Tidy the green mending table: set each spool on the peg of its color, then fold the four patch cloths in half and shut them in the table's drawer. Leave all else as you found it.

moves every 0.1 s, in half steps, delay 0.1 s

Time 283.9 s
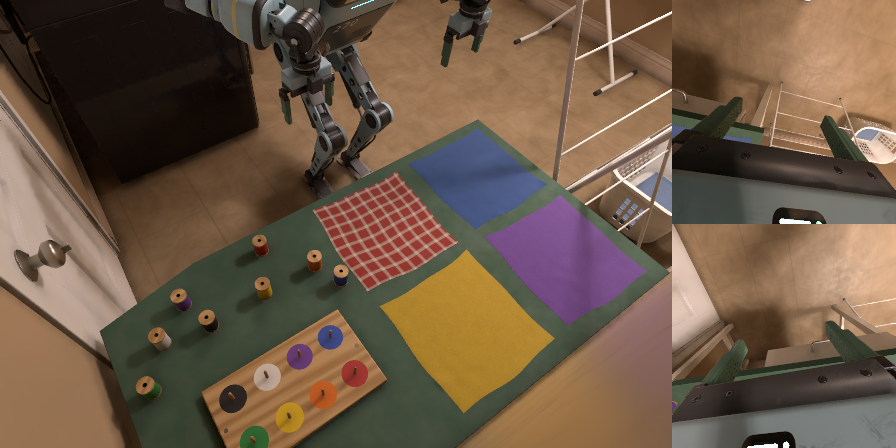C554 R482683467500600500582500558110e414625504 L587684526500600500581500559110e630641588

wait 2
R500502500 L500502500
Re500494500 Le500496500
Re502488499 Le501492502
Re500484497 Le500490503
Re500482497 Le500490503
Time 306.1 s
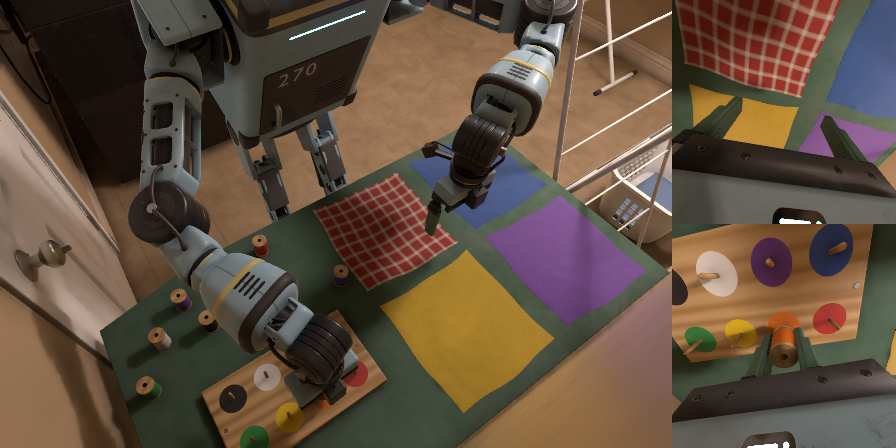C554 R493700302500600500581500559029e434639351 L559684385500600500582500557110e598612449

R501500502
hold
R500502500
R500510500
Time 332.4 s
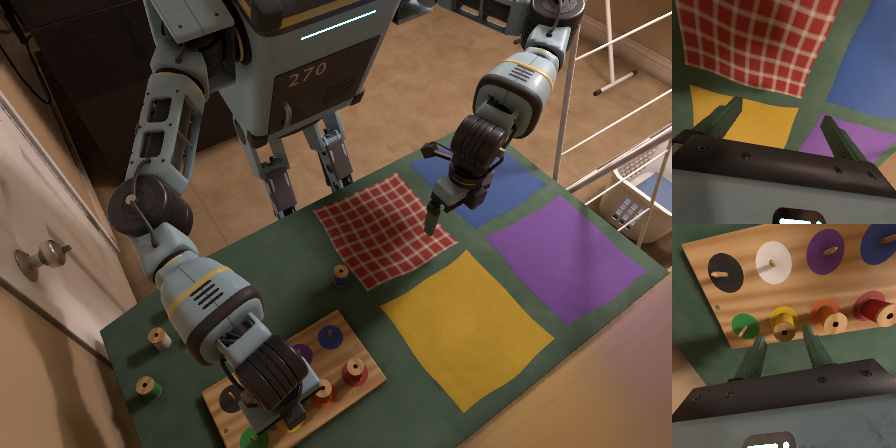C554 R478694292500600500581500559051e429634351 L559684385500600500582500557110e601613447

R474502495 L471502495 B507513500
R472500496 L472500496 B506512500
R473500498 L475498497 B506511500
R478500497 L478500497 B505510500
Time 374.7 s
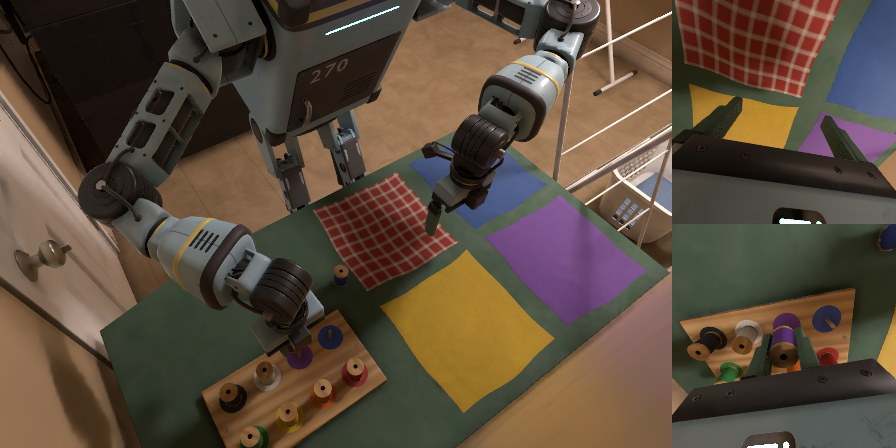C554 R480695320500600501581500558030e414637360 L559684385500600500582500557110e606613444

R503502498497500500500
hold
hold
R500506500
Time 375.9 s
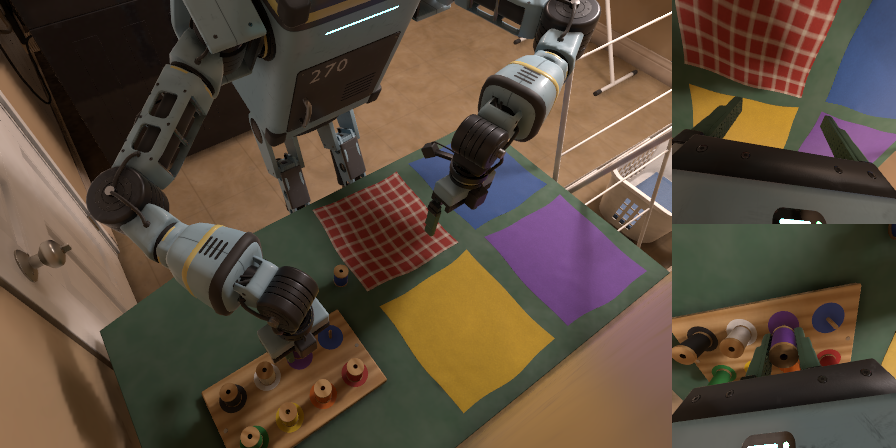C554 R482699319500600500581500558030e416639360 L559684385500600500582500557110e606613444

hold
R500500500
hold
R500502500
R499510498
R499518498
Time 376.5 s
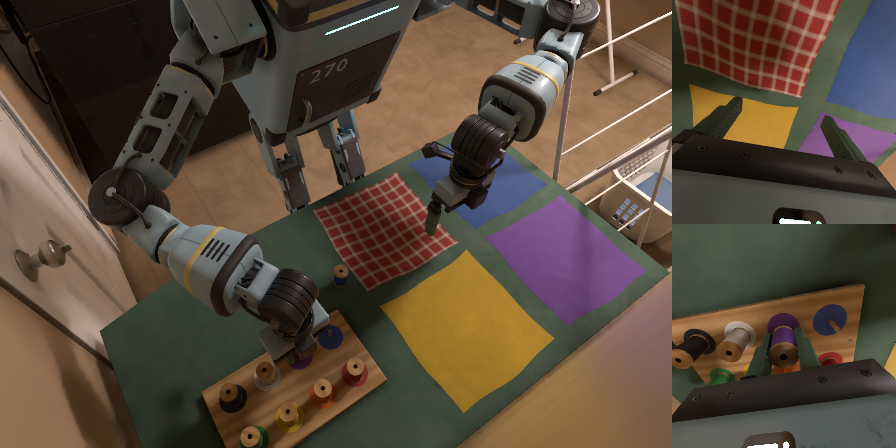C554 R482701320500600500581500558030e416640360 L559684385500600500582500557110e606613444

R500520500
R501520502
R500518500
R500514500
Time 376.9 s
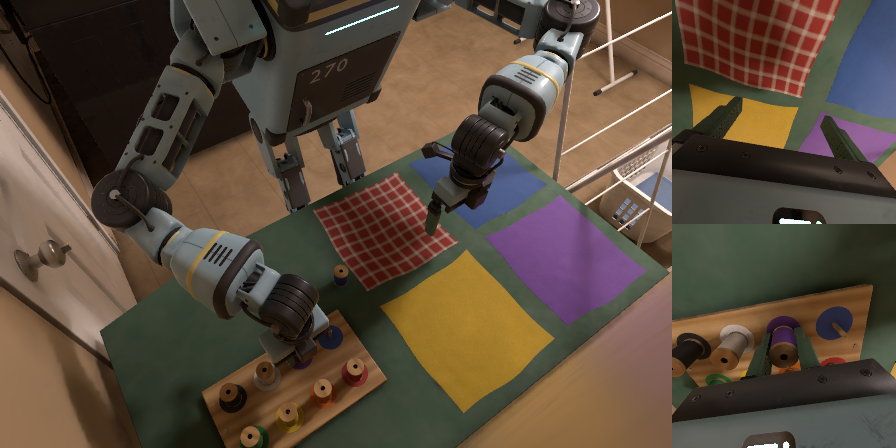C554 R481705319500600500581500558030e417642360 L559684385500600500582500557110e606613444

hold
hold
hold
R500500500500500500518
hold
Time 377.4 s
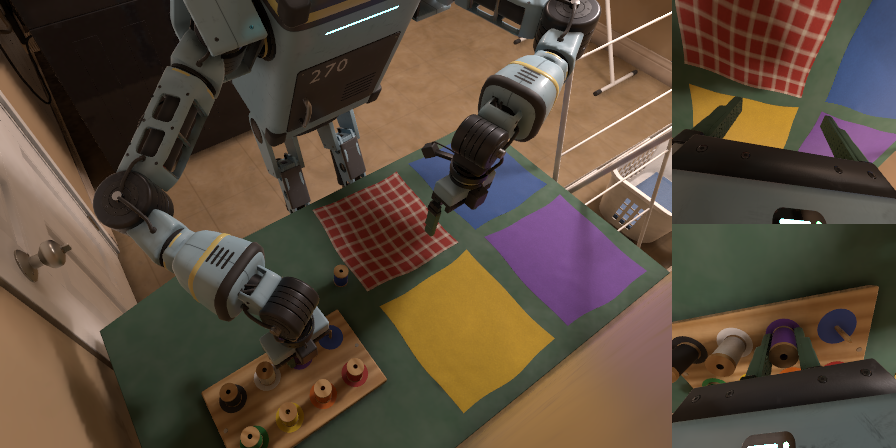C554 R481707319500600500581500558030e417642361 L559684385500600500582500557110e606613444

hold
hold
hold
hold
R500488500
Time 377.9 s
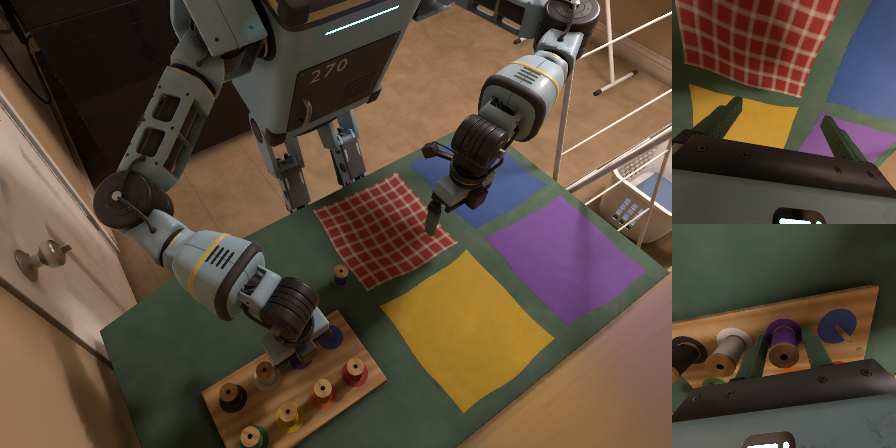C554 R481707319500600500581500558048e417642361 L559684385500600500582500557110e606613444

R500474500
R502456499
R500448500500500500503
R500452500
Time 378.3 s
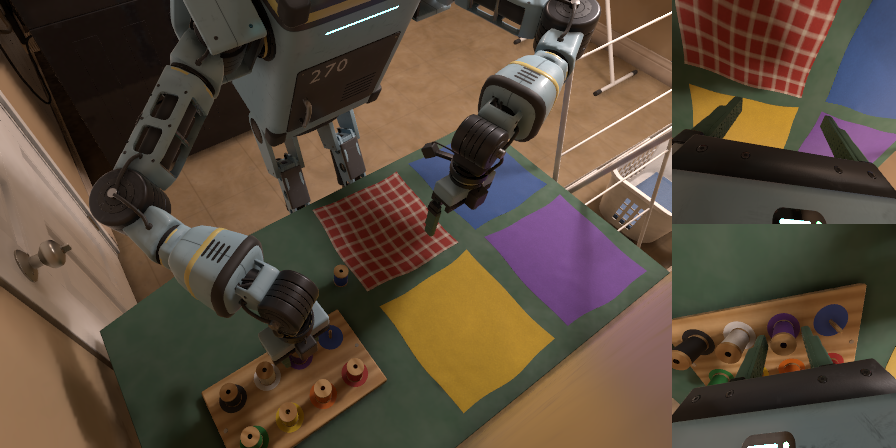C554 R482700319500600499581500558048e416641360 L559684385500600500582500557110e606613444

R499466498e498482494
R500482500
hold
hold
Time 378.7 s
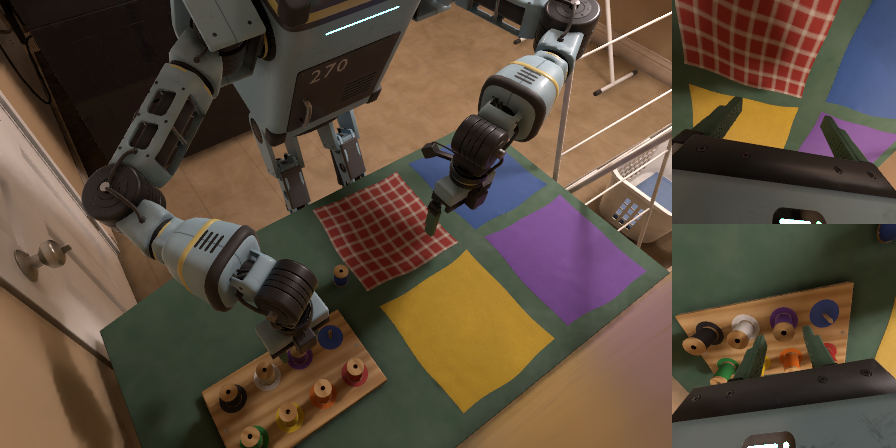C554 R482694319500600500581500558051e415637359 L559684385500600500582500557110e606613444

hold
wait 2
R506496515
R517490535
R527488555
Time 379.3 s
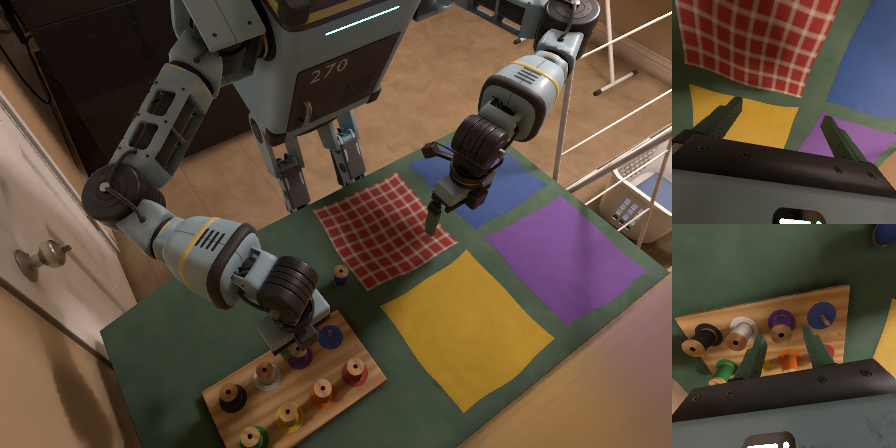C554 R482693322500600500581500558051e415637359 L559684385500600500582500557110e606613444

R532492569502500499503
R534498577
R535502579
R538506579
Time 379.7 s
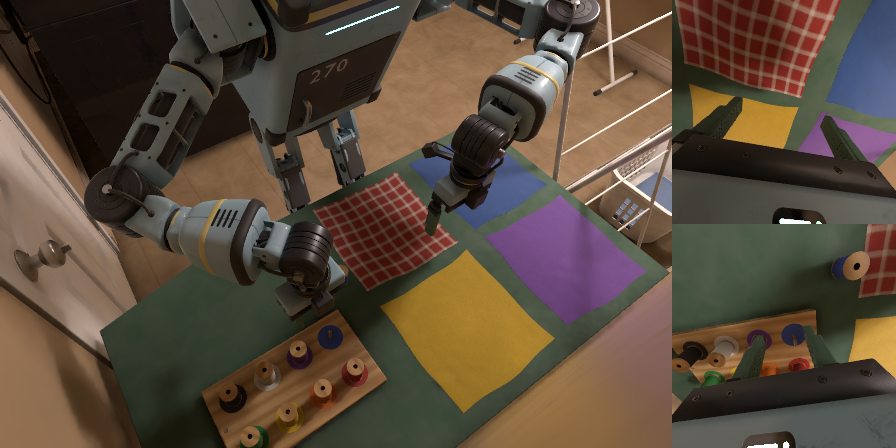C554 R489692336500600500581500558054e415639360 L559684385500600500582500557110e606613444

R538506579
R536506578e526514495
R535508576501500502503
R530520563
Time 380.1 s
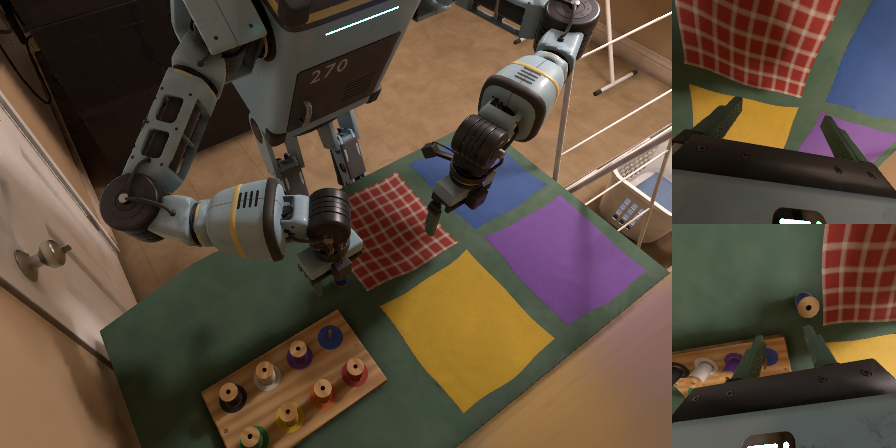C554 R497693353500600500581500558054e420642359 L559684385500600500582500557110e606613444

R522534549502498499497
R512544529
R506546511500500500497
R502548503
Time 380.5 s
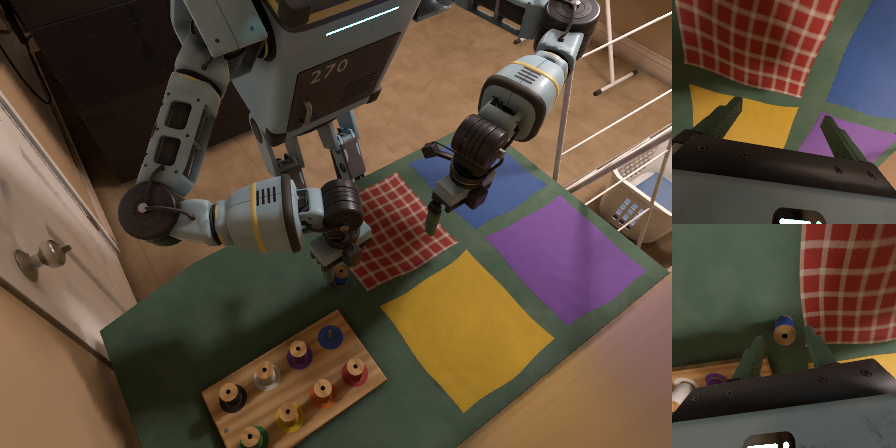C554 R502701362500600500581500559051e424647360 L559684385500600500582500557110e606613444

R500546500
R500536500
R500526500
R500514500
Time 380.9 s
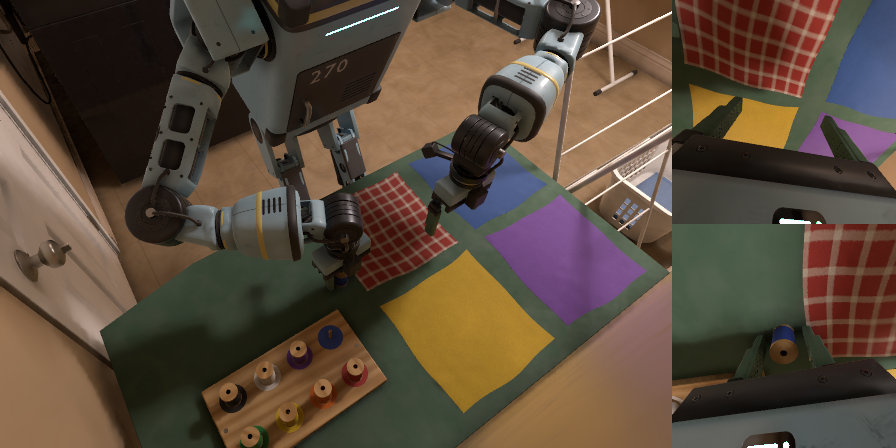C554 R502710362500600500581500558051e425651362 L559684385500600500582500557110e606613444

hold
hold
R500502500500500500497
hold
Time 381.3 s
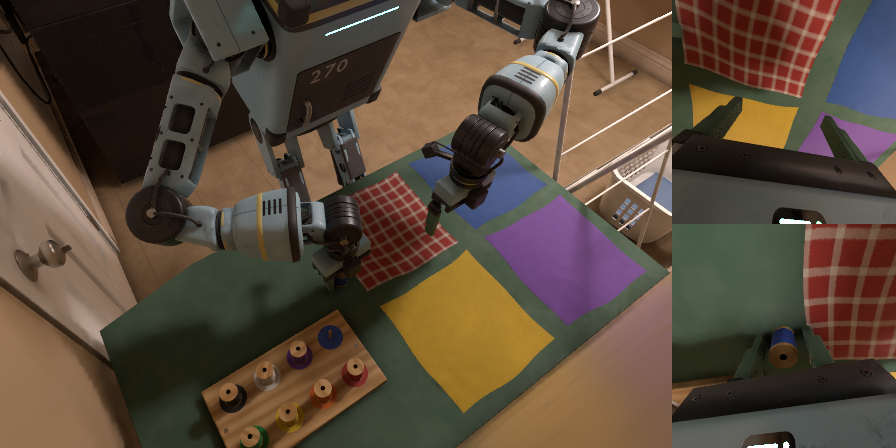C554 R502711362500600500581500558050e425652362 L559684385500600500582500557110e606613444

R499502498500500500497
hold
R499502498498500501497
hold
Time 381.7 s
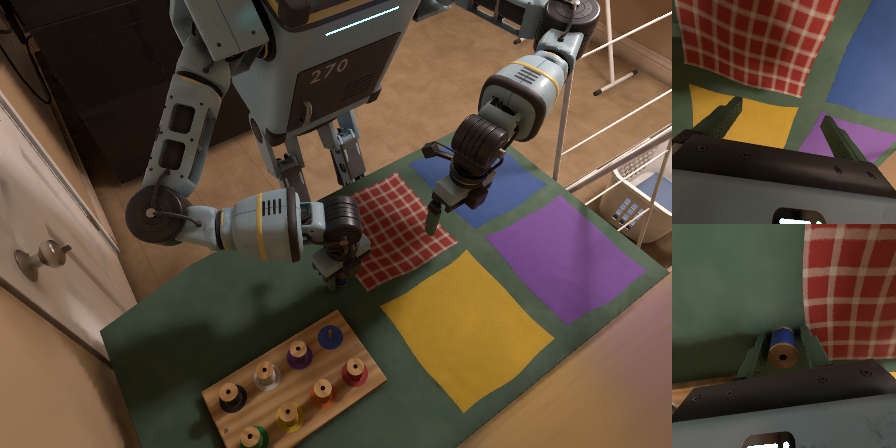C554 R502711362501600500581499559042e424652362 L559684385500600500582500557110e606613444

R499502498500500500497
hold
R499502498498500501497
hold
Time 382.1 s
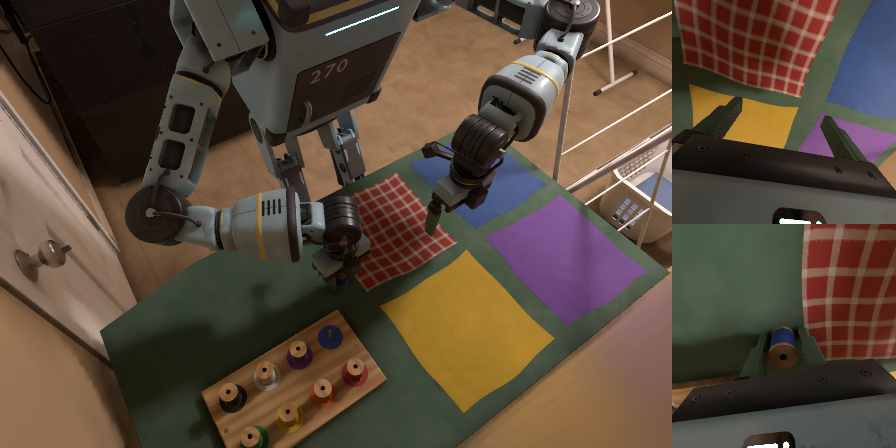C554 R502711362501600500581499559037e424652362 L559684385500600500582500557110e606613444

R499500498500500503497
hold
R499502498500500500497
hold
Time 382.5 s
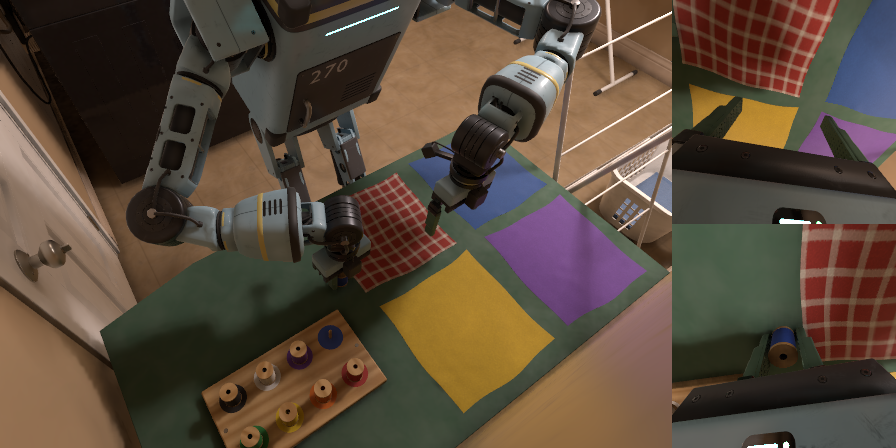C554 R502711362500600500581500559031e425652362 L559684385500600500582500557110e606613444

R500500500500500500497
hold
R501500502
hold
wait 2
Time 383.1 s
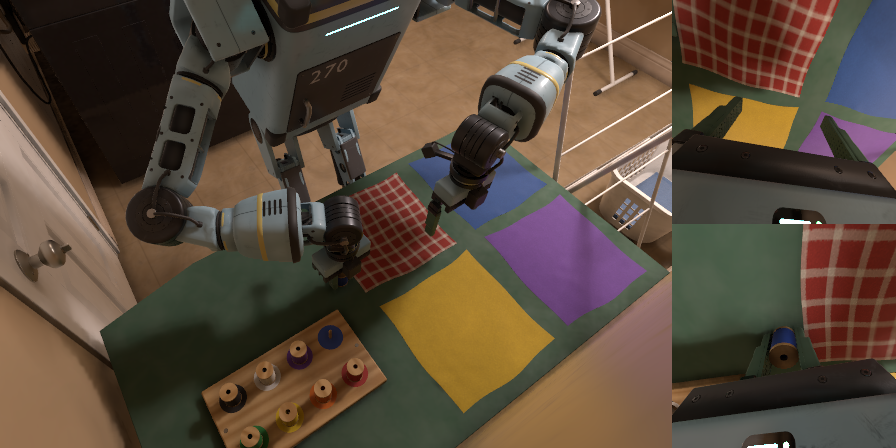C554 R502711362500600500581500559030e425652362 L559684385500600500582500557110e606613444

R500486500
R499468498
R499450496
R498440491
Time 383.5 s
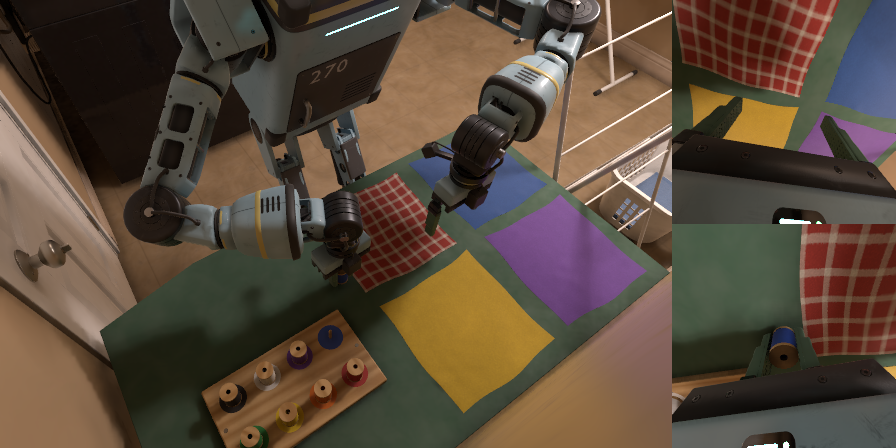C554 R501706362500600500581500559030e425651362 L559684385500600500582500557110e606613444

R497434472
R493438455e495462486
R489460436
R487484420
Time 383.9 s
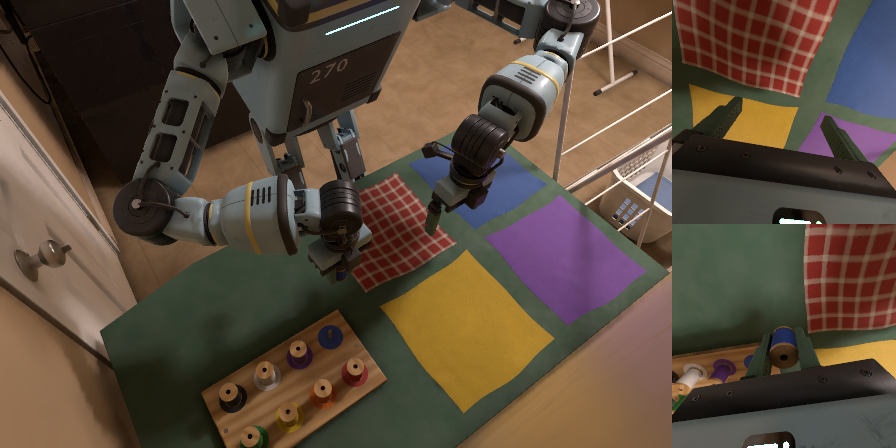C554 R501693355500600500581500559030e424645359 L559684385500600500582500557110e606613444

R485498411
R486500412
R488506428
R490514444
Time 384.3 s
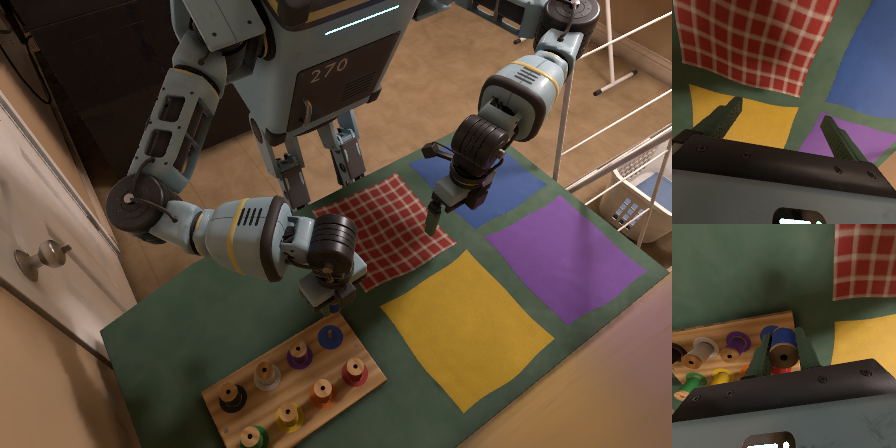C554 R497692337500600501581499559030e423641358 L559684385500600500582500557110e606613444

R494516462
R496514475
R499508488
hold
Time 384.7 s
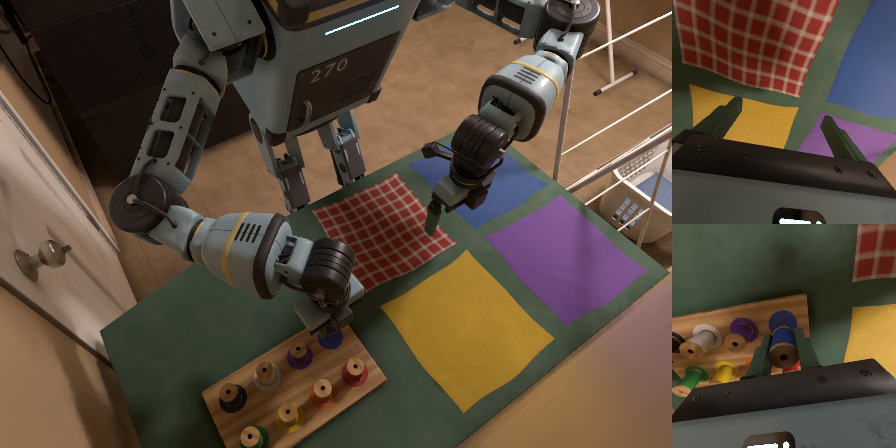C554 R496695329500600501581499559030e424641358 L559684385500600500582500557110e606613444

R500500500497500500500
hold
hold
R500504500
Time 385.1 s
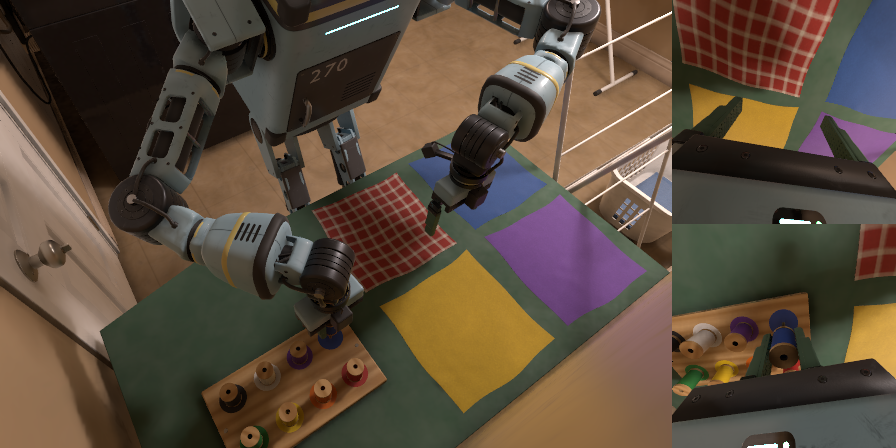C554 R496695329500600500581500559030e424641358 L559684385500600500582500557110e606613444

R499508498
R499510498
R500508500
R501510502
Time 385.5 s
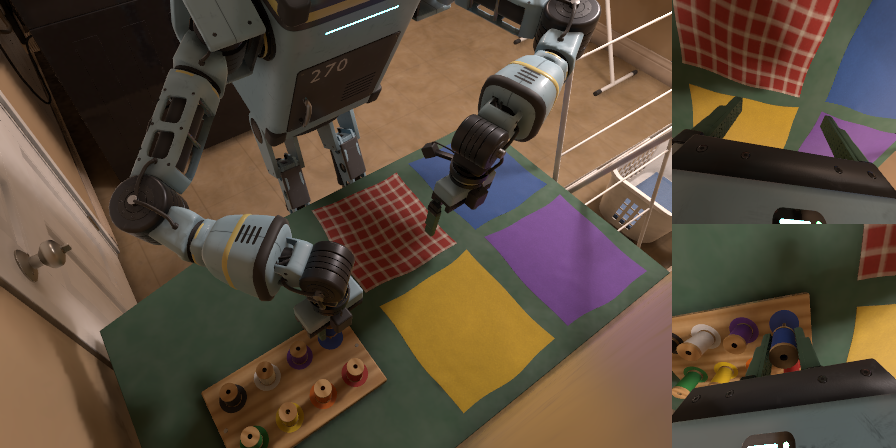C554 R496697329500600500581500559030e424642358 L559684385500600500582500557110e606613444

R502512499
R502516499
R500516500
R498510501
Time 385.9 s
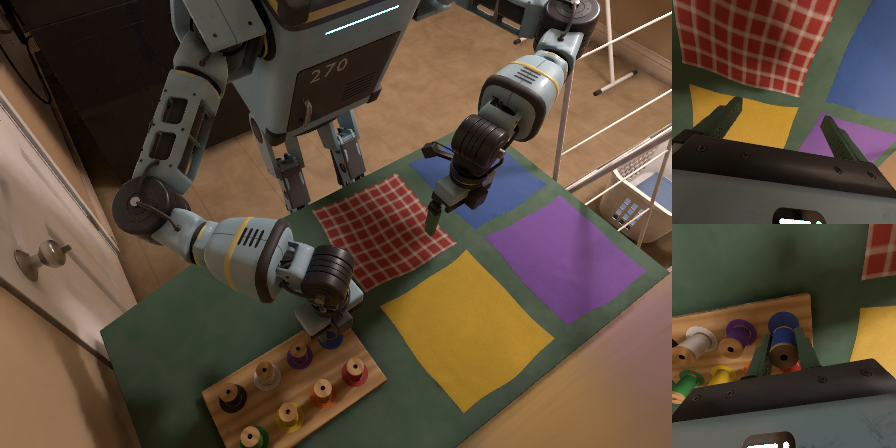C554 R496700329500600500581500559030e425643358 L559684385500600500582500557110e606613444

R500504500
hold
hold
R500508500
R500518500
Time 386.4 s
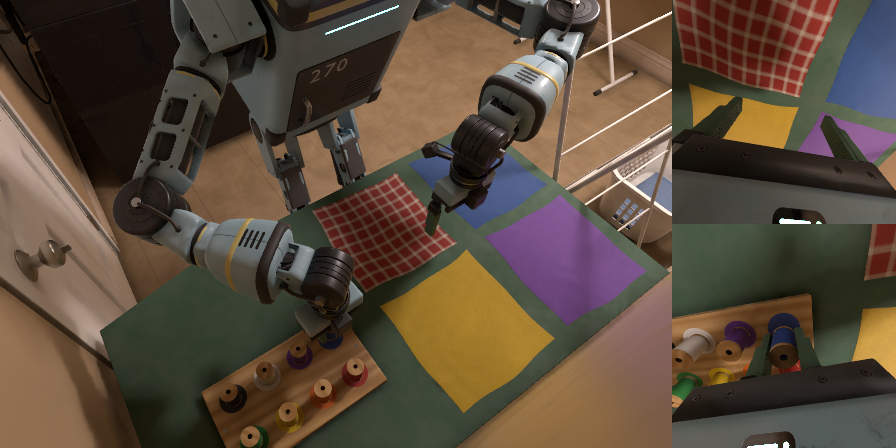C554 R496701329500600500581500559030e425643358 L559684385500600500582500557110e606613444

R500522500
R500520500
R500516500
R500514500
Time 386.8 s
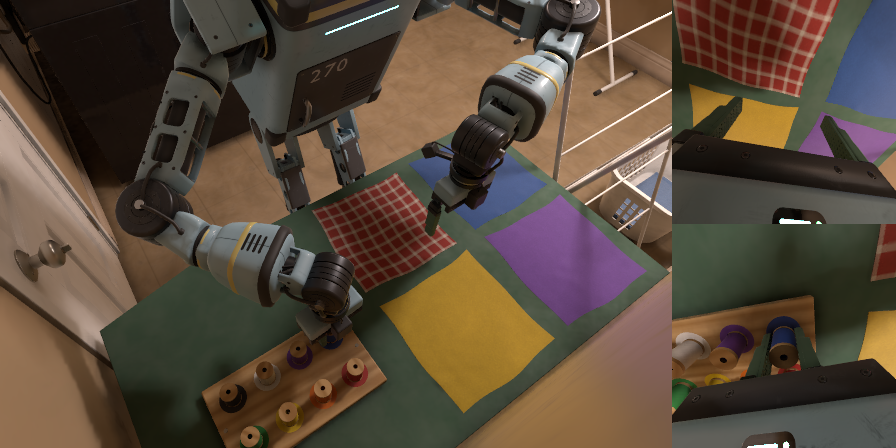C554 R496705329500600500581500559030e425645359 L559684385500600500582500557110e606613444

R500508500
hold
hold
R500500500500500500518
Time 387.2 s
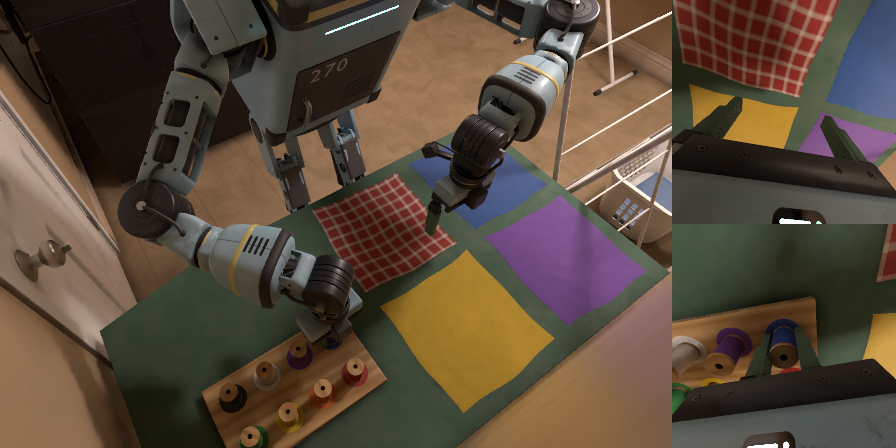C554 R496707329500600500581500559030e425646359 L559684385500600500582500557110e606613444

hold
hold
hold
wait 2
R500488500
